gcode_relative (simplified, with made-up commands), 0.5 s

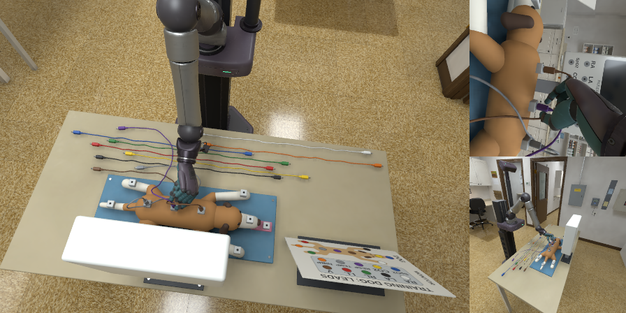R 657 -15 152, 60 -54 -59, 71 70 7, 9, tips 15 31 124, 16 65 125, 7 45 63, -10 42 57, -22 41 51. Base. Camera 920 159 1079, -44 0 -90, -12 99 5

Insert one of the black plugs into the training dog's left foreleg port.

G91 G1 X-12.0 Y11.1 Z8.1 A0.0 B0.0 C0.0 S12.4
M100 (thumb) 0.3 0.6 1.1
M100 (index) 0.6 -1.8 0.6
M100 (middle) -0.5 -0.8 7.6
M100 (ring) 0.1 -2.2 5.1
M100 (little) 0.4 -0.4 4.4
